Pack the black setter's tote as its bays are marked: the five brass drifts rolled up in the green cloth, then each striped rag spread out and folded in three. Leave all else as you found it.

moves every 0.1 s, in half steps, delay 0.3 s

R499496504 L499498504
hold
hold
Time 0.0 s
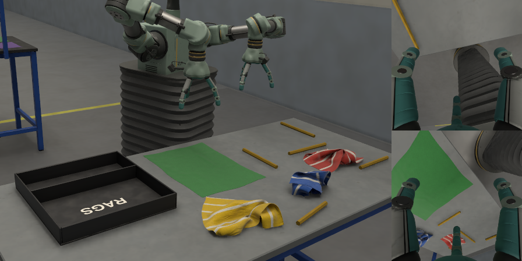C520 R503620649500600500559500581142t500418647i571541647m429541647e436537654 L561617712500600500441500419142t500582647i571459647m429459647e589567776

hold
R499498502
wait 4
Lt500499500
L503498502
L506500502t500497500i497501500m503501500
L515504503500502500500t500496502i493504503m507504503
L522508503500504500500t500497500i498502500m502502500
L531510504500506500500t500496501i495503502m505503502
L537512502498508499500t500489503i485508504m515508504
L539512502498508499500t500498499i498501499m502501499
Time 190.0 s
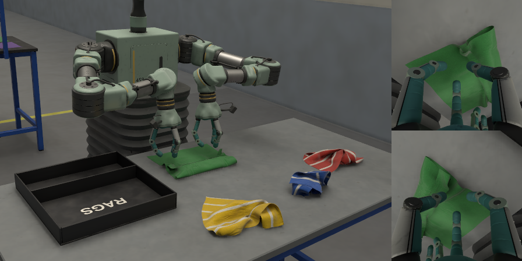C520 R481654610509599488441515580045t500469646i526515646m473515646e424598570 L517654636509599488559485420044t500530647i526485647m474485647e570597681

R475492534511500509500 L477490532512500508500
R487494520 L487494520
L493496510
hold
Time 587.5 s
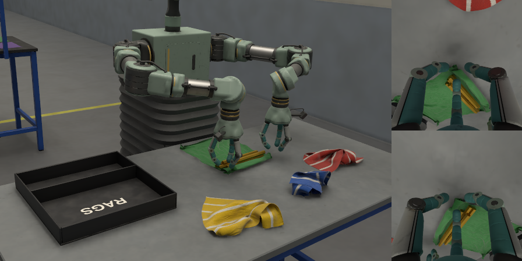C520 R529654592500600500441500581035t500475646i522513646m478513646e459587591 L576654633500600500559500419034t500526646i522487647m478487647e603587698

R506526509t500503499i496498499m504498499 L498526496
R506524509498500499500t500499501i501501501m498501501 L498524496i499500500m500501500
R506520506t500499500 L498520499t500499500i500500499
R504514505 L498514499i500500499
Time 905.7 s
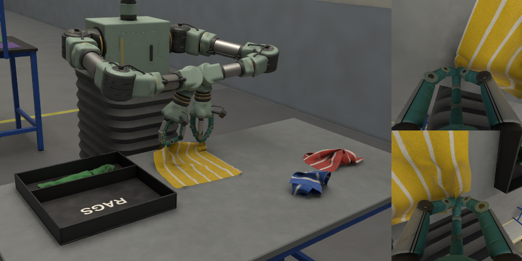C520 R478651620466594493407468515000t500490645i506502645m493504646e445588579 L510656647500600500491500400000t500507646i506495647m494496647e567585684

R527516491506496499500 L525508495
R525518490506494499500 L522506495
R524518492505494496500 L520506494
R522518493506496494500 L518506495500500500500
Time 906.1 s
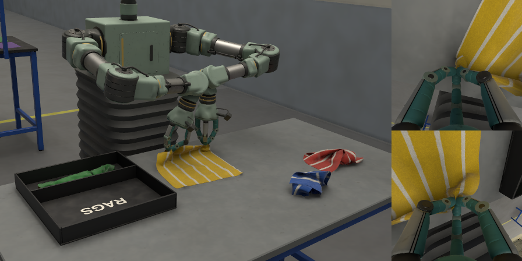C520 R482654619466594495406467512000t500490645i506502645m493504646e446589580 L514657646500600500491500400000t500507646i506495647m494496647e569585687

R519516493506496494500 L513506494
R513512494 L508504498
R508508495502498497500 L506502499
hold
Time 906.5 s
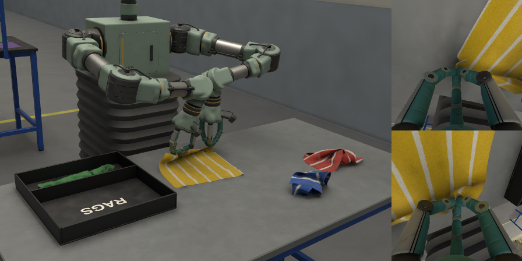C520 R487658617468595498406468508000t500490645i506502645m493504646e448591581 L519659645500600500491500400000t500507646i506495647m494496647e570585690

hold
hold
hold
hold
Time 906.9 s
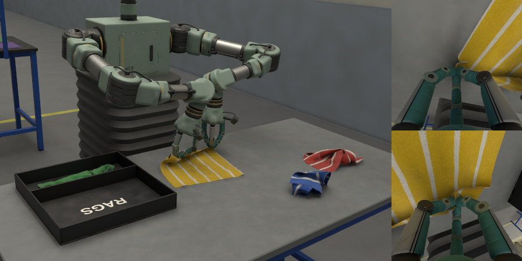C520 R489659617469595499405469507000t500490645i506502645m493504646e448592581 L520660645500600500490500400000t500507646i506495647m494496647e570586691

R496498502 L494496501
R492496505501500498500 L493496503
R487496508501498496500 L490496508500502500500
R482496512502498494500 L488498511
R476498518501498491500 L483498515500504500500
R472498520502498489500 L481498519500504500500
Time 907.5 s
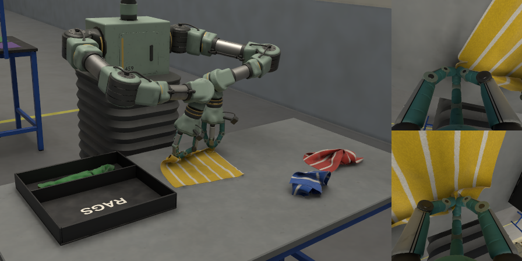C520 R489659617470595499405470507000t500490645i506502645m493504646e447592581 L520660645500600500490500400000t500507646i506495647m494496647e570586691

R471496522502498487500 L478498519500504500500
R470496524502498487500 L477498521500504500500
R469496523502498487500 L477498521500506500500
R470498524500498488500e472522491 L479496522
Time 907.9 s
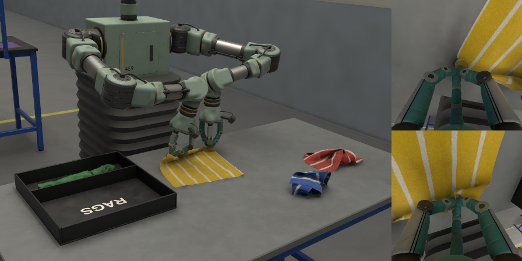C520 R486659620475597499403475505000t500490645i506502645m493504646e444594580 L517660647500600500488500401000t500507646i506495647m494496647e570586691

R470498521502498489500 L480496520500504500500
R471496522502498489500 L480498520500504500500
R472498520502498489500 L481498519500504500500
R475498520502498489500 L482498517500504500500
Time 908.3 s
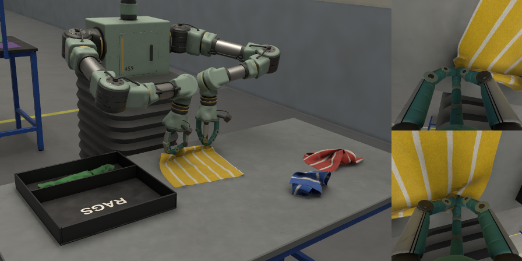C520 R481659623482598500402482504000t500490645i506502645m493504646e440596578 L514660651500600500486500401000t500507646i507495647m494496647e570587691

R481498514 L487498513
R486498510499500494500 L489498510
R492498505499500497500
hold
